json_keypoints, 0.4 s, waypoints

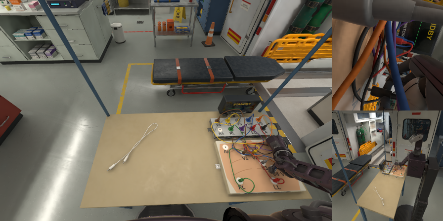R 403 -580 914, 32 -79 -53, 94 35 4, 3, tips 14 27 90, 18 47 93, 6 38 52, -8 36 47, -18 35 42. Base. Head -2 52. Camera 125 -6 1559, 62 -2 -79, -3 -100 0
{"arm": {"points": [364.9, -485.7, 977.6, 392.3, -584.2, 913.8, 413.5, -576.3, 914.7], "thumb": [13.8, 27.2, 90.2], "index": [17.5, 46.7, 92.6], "middle": [5.5, 38.1, 52.4], "ring": [-8.3, 36.0, 46.6], "little": [-18.5, 35.3, 42.4]}, "base": [0.0, 0.0, 0.000], "head": [-0.034, 0.906]}

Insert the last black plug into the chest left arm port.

{"arm": {"points": [363.4, -488.4, 966.7, 391.6, -584.7, 900.1, 410.3, -577.7, 901.0], "thumb": [17.0, 49.6, 77.0], "index": [19.8, 25.6, 76.3], "middle": [5.6, 37.9, 52.6], "ring": [-9.1, 36.0, 47.4], "little": [-18.4, 35.3, 43.2]}}
